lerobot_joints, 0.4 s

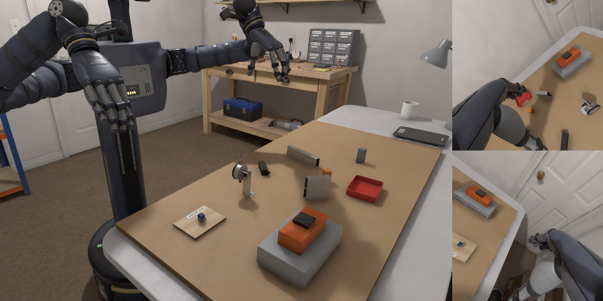R joints 86 55 -51 103 69 -98 38, 556 -295 1086, 0 0 -100, 100 0 0, 96, tips 15 -12 123, 21 106 124, 4 106 125, -13 107 122, -28 104 102. L joints 102 42 -68 99 72 -97 52, 569 187 1118, 0 0 -100, -100 0 0, 96, tips 15 12 123, 21 -106 124, 4 -106 125, -13 -107 122, -28 -104 102. Torso joints 603. Base. Camera 1147 -547 1282, -65 64 -41, 70 71 1
{"right_j1.pos": 85.7, "right_j2.pos": 55.4, "right_j3.pos": -51.1, "right_j4.pos": 103.0, "right_j5.pos": 69.1, "right_j6.pos": -97.6, "right_j7.pos": 38.4, "right_grip.pos": 100, "right_thumb_x.pos": 14.9, "right_thumb_y.pos": -12.0, "right_thumb_z.pos": 123.1, "right_index_x.pos": 21.1, "right_index_y.pos": 105.6, "right_index_z.pos": 124.2, "right_middle_x.pos": 3.9, "right_middle_y.pos": 106.3, "right_middle_z.pos": 125.3, "right_ring_x.pos": -12.6, "right_ring_y.pos": 106.7, "right_ring_z.pos": 121.6, "right_little_x.pos": -28.1, "right_little_y.pos": 104.4, "right_little_z.pos": 102.2, "left_j1.pos": 101.9, "left_j2.pos": 42.1, "left_j3.pos": -68.0, "left_j4.pos": 98.7, "left_j5.pos": 72.4, "left_j6.pos": -97.1, "left_j7.pos": 51.9, "left_grip.pos": 100, "left_thumb_x.pos": 15.1, "left_thumb_y.pos": 12.0, "left_thumb_z.pos": 123.1, "left_index_x.pos": 21.1, "left_index_y.pos": -105.7, "left_index_z.pos": 124.2, "left_middle_x.pos": 4.0, "left_middle_y.pos": -106.2, "left_middle_z.pos": 125.3, "left_ring_x.pos": -12.5, "left_ring_y.pos": -106.9, "left_ring_z.pos": 121.5, "left_little_x.pos": -28.1, "left_little_y.pos": -104.4, "left_little_z.pos": 102.2, "t1.pos": 603.3, "forward.pos": 0.0, "left.pos": 0.0, "turn_left.pos": 0.0}

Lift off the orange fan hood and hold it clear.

{"right_j1.pos": 85.8, "right_j2.pos": 55.6, "right_j3.pos": -50.9, "right_j4.pos": 103.4, "right_j5.pos": 69.3, "right_j6.pos": -97.8, "right_j7.pos": 38.6, "right_grip.pos": 100, "right_thumb_x.pos": 14.9, "right_thumb_y.pos": -12.0, "right_thumb_z.pos": 123.1, "right_index_x.pos": 21.1, "right_index_y.pos": 105.6, "right_index_z.pos": 124.3, "right_middle_x.pos": 3.9, "right_middle_y.pos": 106.3, "right_middle_z.pos": 125.3, "right_ring_x.pos": -12.6, "right_ring_y.pos": 106.7, "right_ring_z.pos": 121.6, "right_little_x.pos": -28.1, "right_little_y.pos": 104.3, "right_little_z.pos": 102.2, "left_j1.pos": 102.0, "left_j2.pos": 42.2, "left_j3.pos": -67.8, "left_j4.pos": 99.1, "left_j5.pos": 72.5, "left_j6.pos": -97.3, "left_j7.pos": 52.2, "left_grip.pos": 100, "left_thumb_x.pos": 15.1, "left_thumb_y.pos": 12.0, "left_thumb_z.pos": 123.1, "left_index_x.pos": 21.1, "left_index_y.pos": -105.7, "left_index_z.pos": 124.2, "left_middle_x.pos": 4.0, "left_middle_y.pos": -106.2, "left_middle_z.pos": 125.3, "left_ring_x.pos": -12.5, "left_ring_y.pos": -106.9, "left_ring_z.pos": 121.5, "left_little_x.pos": -28.1, "left_little_y.pos": -104.4, "left_little_z.pos": 102.2, "t1.pos": 603.3, "forward.pos": 106.2, "left.pos": -2.1, "turn_left.pos": -2.4}
